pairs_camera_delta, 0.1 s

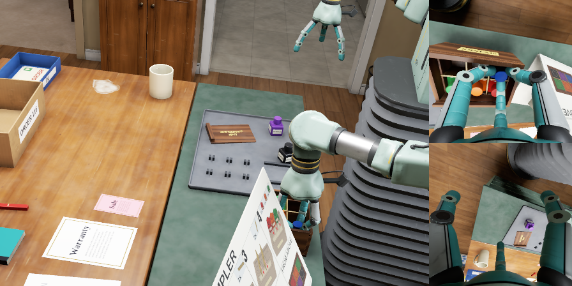R 341 -310 1602, -9 82 56, -25 53 -81, 142, tips 0 -82 147, 71 41 147, -71 41 147. L 189 185 1129, -2 89 46, 56 39 -73, 19, tips 0 18 146, 15 -9 146, -15 -8 146. Base. Camera 1635, 10 -82 -56

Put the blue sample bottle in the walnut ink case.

R: position x=+0 y=+0 z=+0 | L: position x=+1 y=-10 z=-6 rotation rx=+0.0 ry=+1.1 rz=+0.2 grip=+4 thumb thumb_x=+0 thumb_y=+2 thumb_z=+0 index index_x=+1 index_y=-1 index_z=+0 middle middle_x=-2 middle_y=-2 middle_z=+0
